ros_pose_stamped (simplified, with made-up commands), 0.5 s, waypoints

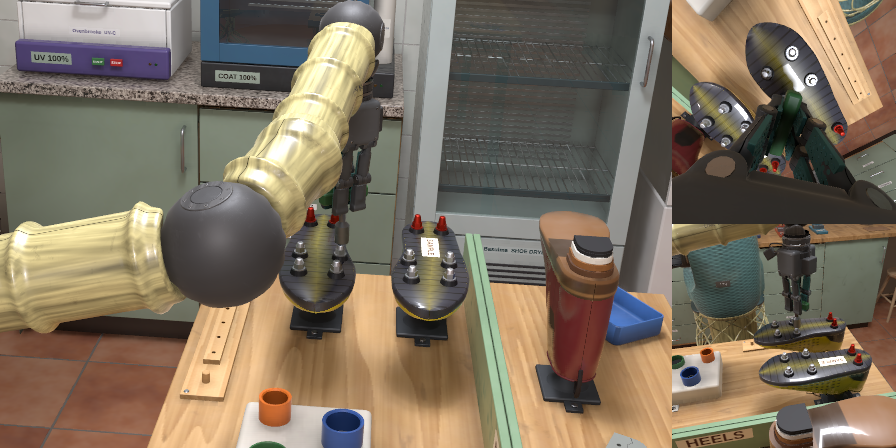R 679 207 245, 1 0 -100, -58 81 0, 15. Camera 685 -1072 763, -1 92 -40, 100 3 5
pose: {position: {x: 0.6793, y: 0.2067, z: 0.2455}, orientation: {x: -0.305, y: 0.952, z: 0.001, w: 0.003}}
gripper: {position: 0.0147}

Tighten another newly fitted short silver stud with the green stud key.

pose: {position: {x: 0.6792, y: 0.2075, z: 0.2282}, orientation: {x: -0.387, y: 0.922, z: 0.001, w: 0.003}}
gripper: {position: 0.0000}
